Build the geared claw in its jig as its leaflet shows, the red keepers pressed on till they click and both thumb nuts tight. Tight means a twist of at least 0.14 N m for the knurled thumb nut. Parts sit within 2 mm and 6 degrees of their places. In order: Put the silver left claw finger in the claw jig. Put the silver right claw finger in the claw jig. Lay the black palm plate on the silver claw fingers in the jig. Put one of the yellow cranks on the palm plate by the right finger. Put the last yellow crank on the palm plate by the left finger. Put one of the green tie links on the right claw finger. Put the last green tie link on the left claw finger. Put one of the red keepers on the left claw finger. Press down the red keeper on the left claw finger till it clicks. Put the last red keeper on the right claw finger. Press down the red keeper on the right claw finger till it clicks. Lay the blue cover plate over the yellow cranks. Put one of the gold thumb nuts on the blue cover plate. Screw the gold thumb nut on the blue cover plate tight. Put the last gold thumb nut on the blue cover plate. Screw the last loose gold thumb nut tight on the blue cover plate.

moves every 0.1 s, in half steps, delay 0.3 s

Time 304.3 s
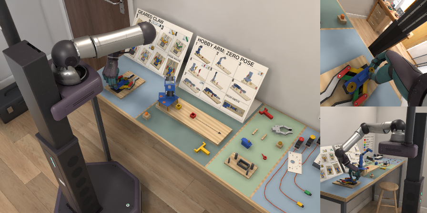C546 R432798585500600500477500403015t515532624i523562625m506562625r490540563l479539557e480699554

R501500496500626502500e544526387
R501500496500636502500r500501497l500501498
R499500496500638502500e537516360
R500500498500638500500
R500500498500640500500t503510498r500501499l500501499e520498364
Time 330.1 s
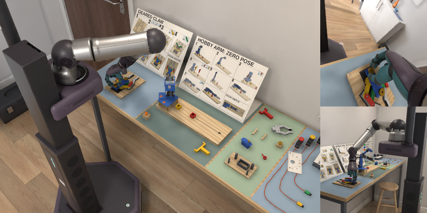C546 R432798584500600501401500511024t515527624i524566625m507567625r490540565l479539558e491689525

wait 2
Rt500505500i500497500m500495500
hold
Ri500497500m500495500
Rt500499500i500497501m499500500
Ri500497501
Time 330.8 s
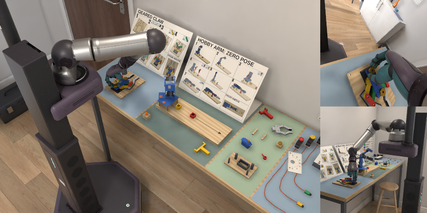C546 R432799584500600500401500511021t515529624i524565625m507564625r490540566l479539559e491690525

Ri500496500
R500500500i500494500
Ri500494500
R500502500t501504499i499498499m500498499
Rt501513497i498495497m500494498r500500498l500500498
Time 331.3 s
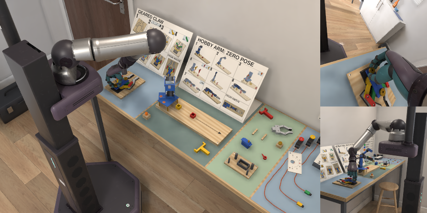C546 R432799584500600500401500511018t515529624i524560626m506563625r490540566l479539559e491690525

R500504498500518500500t502519494i498492496m500492497r500500497
R498504499500560500500t501516495l501500497
R498502500500602500500t501518494i498490496m500491496r500500497
R498502500500628500500t502520493i498489496m500490496r500500497l501501498
R500500500500622500500t505524491i497488496m500488495l500500498
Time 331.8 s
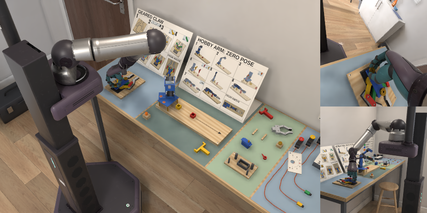C546 R432799584500600500401500516014t515532624i524559625m506562625r490540564l479539557e491690525

R502500501502584500500t508527489i497488496m499486494r500500497l500500498
R504500501502544500500t511528489m499485493l500500498
R504500501r500501497l500501498
Rt514528489i497489495l500501498
hold
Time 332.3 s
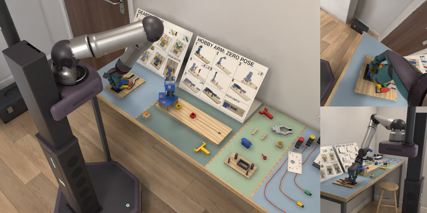C546 R431800584499600500439500579011t508533623i524556625m506562625r490540560l479540554e489677528

Rt510519494i498493497m499489495
Rt502505499i500498499m500497499l500500501
Rt500499500i500501500m500501500r500500501
Rt500496500i500503500m500503500
Rt501495500i500507500m500505500r500499501l500499501
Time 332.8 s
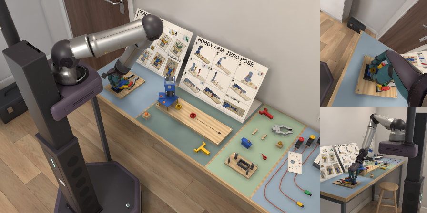C546 R431800584499600500442499581012t508533623i524557625m507563625r490541557l479541552e488676529

Rt505495501i500508500m499505500r500500502l500500502
Rt505498501i499508500m499502500r500500502l500500502
Rt505500500i499504500m499501500r499501504l500500502
R498498499t503501500i499500500r499500504
Rl500500502
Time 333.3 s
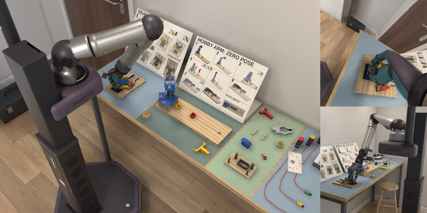C546 R432800584500600500442500582025t511527624i524565625m507568625r491541559l478540554e488676529

R500494498m500498500r500500502
R500488498r500500502
R500480498l500500502
R498472499
R501460496r500499501l501500501
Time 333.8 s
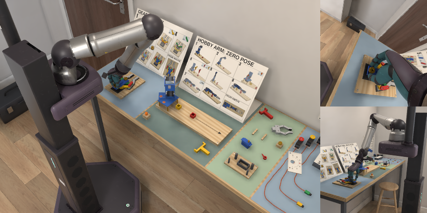C546 R432799584500600500442500582025t514527624i523566625m506567625r490541564l478540557e488676530

R516440488500502500500
R530428481500516500500l501499501
R542438470500548500500
R546458467500580500500e476432485
R546478467500602500500e478452513
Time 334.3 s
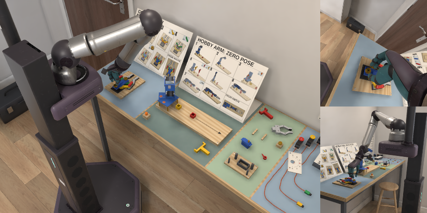C546 R434791584500600500443500582024t514527624i523566625m506566625r490540566l478540558e487669527

R546488469500610500500
R546492467500612498500
R549492464500604498500
R551492462498580499500
R549494464498552499500
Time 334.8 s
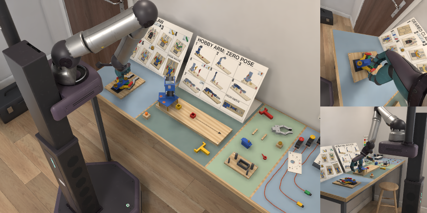C546 R443783578499600501501499600024t514527624i523566625m506566625r490540566l479539559e483657522

R533496476
hold
hold
hold
hold
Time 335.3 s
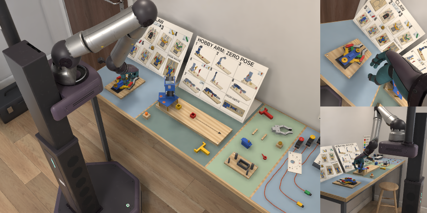C546 R453782571500600500546500589024t514527624i523566625m506566625r490540566l479539559e483656522

hold
hold
hold
hold
hold
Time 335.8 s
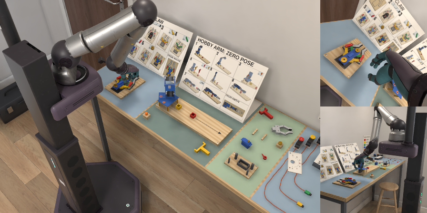C546 R453782571500600500546500589024t514527624i523566625m506566625r490540566l479539559e483655522

hold
hold
hold
hold
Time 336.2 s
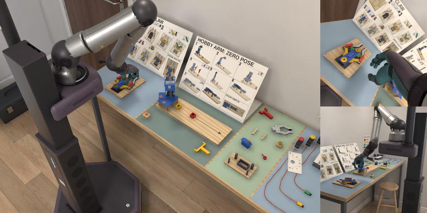C546 R453782571500600500546500589024t514527624i523566625m506566625r490540566l479539559e483655522

hold
hold
hold
hold
hold
R500498498
done
